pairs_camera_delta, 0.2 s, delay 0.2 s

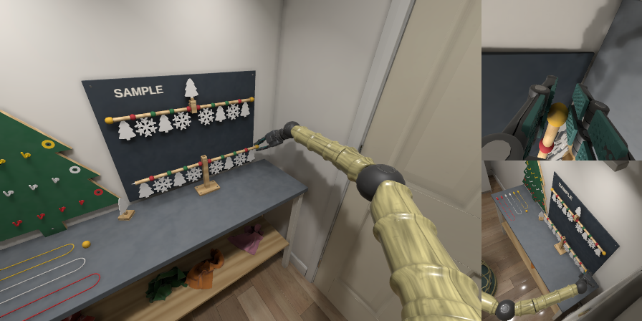R 110 -86 1108, -65 30 70, 34 94 -9, 23. Base. Head -6 30. Camera 653, 0 -86 -50

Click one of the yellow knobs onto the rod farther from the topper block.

position x=-9 y=+3 z=-5 rotation rx=+0.0 ry=-0.1 rz=+0.0 grip=-12 | base forward=+0 left=+0 turn_left=-0.1 | head pan=-0.1 tilt=+0.0
